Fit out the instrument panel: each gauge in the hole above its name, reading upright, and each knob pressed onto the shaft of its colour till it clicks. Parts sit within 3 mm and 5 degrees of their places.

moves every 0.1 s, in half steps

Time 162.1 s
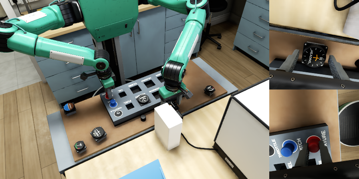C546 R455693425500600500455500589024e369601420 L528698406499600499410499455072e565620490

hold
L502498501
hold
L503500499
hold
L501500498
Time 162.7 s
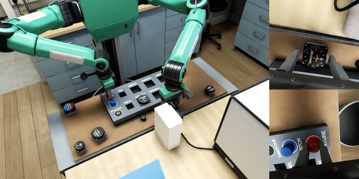C546 R455693425500600500455500589024e369601420 L528698406500600499411499455072e565620490

hold
hold
hold
R499510502
R499498502
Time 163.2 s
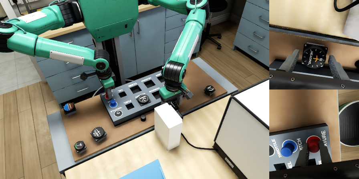C546 R455693425500600500455500589024e369601420 L529698406499600499411499455072e564620489

R499494502
hold
hold
hold
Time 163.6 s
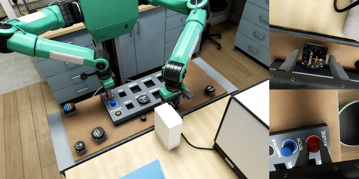C546 R455693425500600500455500589024e369601420 L529698406500600499411499455072e565620490

R499494502500500500532 L499498502500500500460
L501498503500500500460
R499496502 L499500504500500500460
L501500504500500500490
